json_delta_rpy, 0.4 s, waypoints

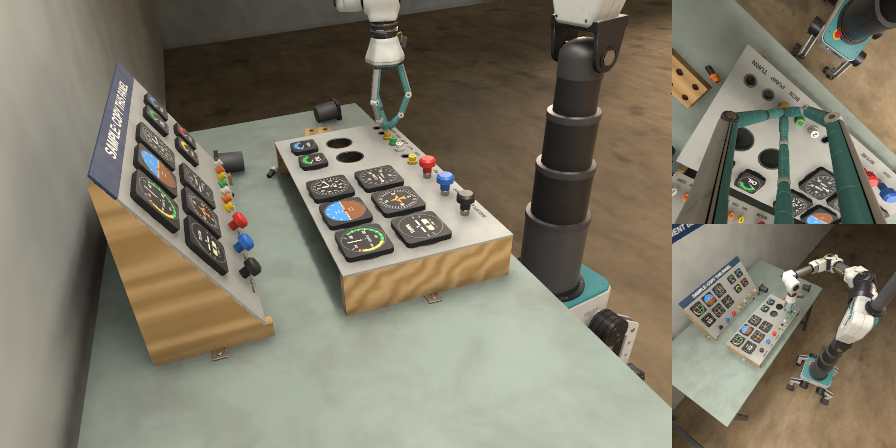R 413 -181 921, 0 0 -100, 0 100 0, 1, tips 0 -7 200, 6 3 200, -6 3 200. Base. Camera 1014 845 1392, -34 -78 -53, -89 44 -8

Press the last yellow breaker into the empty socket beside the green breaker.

{"arm": {"position": {"x": -0.4, "y": 0.3, "z": -10.1}, "rotation": {"roll": 0.0, "pitch": 0.1, "yaw": 0.0}, "grip": 0.00, "thumb": {"thumb_x": 0.0, "thumb_y": 7.0, "thumb_z": -1.5}, "index": {"index_x": -9.2, "index_y": -5.0, "index_z": -2.4}, "middle": {"middle_x": 7.7, "middle_y": -4.1, "middle_z": -2.4}}, "base": {"forward": 0.0, "left": 0.2, "turn_left": 0.0}}
